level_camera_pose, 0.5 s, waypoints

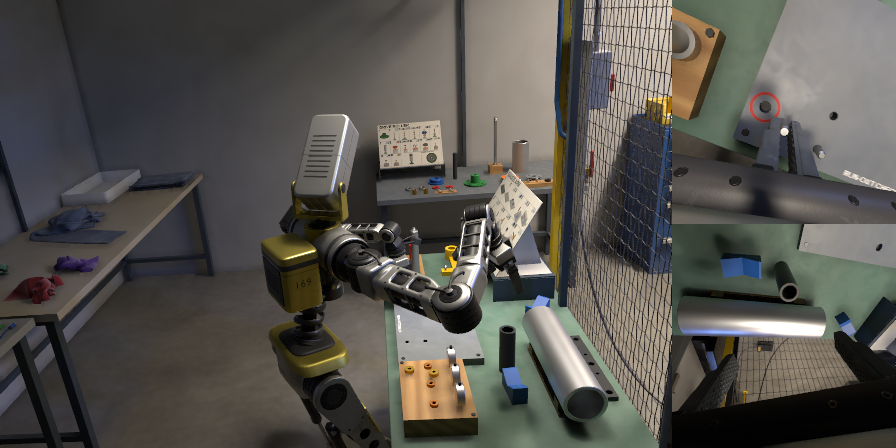R 376 677 1292, 36 91 18, -33 -6 94, 110. L 167 913 1772, 24 97 4, 13 0 -99, 11. Base. Camera 1775, -3 35 94, 100 10 0
R594669573536591518467494594110 L542728693524597504513500401011 B500500500

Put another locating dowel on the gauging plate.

R594669573537591518467495594110 L549729676524597503512500401000
